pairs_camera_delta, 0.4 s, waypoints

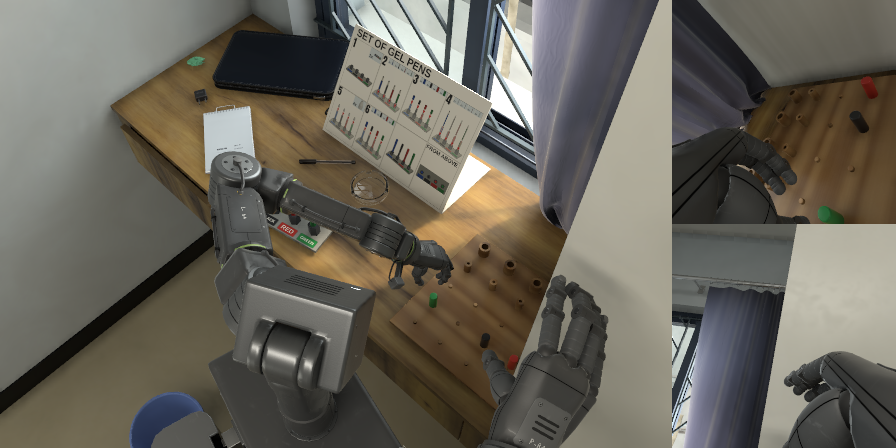R 167 89 563, 13 -50 85, 51 -70 -49, 81, tips 13 -10 103, 18 89 104, 3 90 105, -11 90 102, -24 88 86. L 194 114 1310, 7 58 82, -98 20 -6, 26, tips 12 -20 105, 20 -59 106, 5 -59 105, -8 -34 55, -18 -33 50. Base. Camera 2165, -8 -57 -82

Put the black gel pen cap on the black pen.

R: position x=+1 y=+0 z=+0 rotation rx=+0.1 ry=-0.1 rz=+0.0 thumb thumb_x=+0 thumb_y=+0 thumb_z=+0 | L: position x=+103 y=+80 z=-28 rotation rx=+0.9 ry=+6.5 rz=+8.1 grip=+1 thumb thumb_x=+0 thumb_y=+0 thumb_z=+0 index index_x=+0 index_y=+0 index_z=+0 middle middle_x=+0 middle_y=+0 middle_z=+0 ring ring_x=+0 ring_y=+0 ring_z=+0 little little_x=+0 little_y=+0 little_z=-1 | base forward=+0 left=+0 turn_left=+0.0
